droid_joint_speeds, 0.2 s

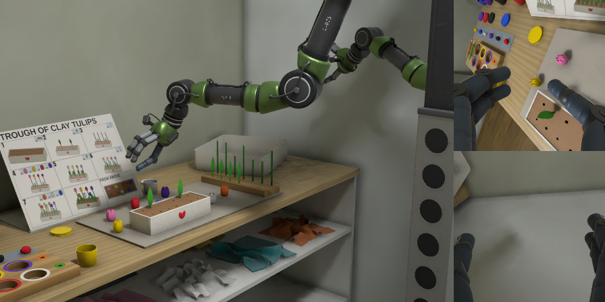R joints 4 -12 130 0 -75 0, 572 -253 412, 99 -7 -12, 12 0 99, 126, tips 0 -75 146, 12 74 147, -12 74 147. L joints 30 14 78 0 -69 72, 543 582 185, 11 77 -63, 39 -62 -68, 43, tips 0 30 145, 12 -30 146, -12 -29 147. Torso joints 816. Base. Camera -872 1472 611, 73 -64 -23, -66 -75 0

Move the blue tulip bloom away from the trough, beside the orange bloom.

[0.00, 0.00, 0.00, 0.00, 0.00, 0.00, 0.00, 0.000, 0.000, 0.000, 0.000, 0.000, 0.000, 0.000, 0.000, 0.000, 0.00, 0.03, -0.08, 0.09, 0.19, 0.63, 0.66, 0.000, 0.000, 0.000, 0.000, 0.000, 0.000, 0.000, 0.000, 0.000, 0.000, 0.000, 0.000, 0.00]
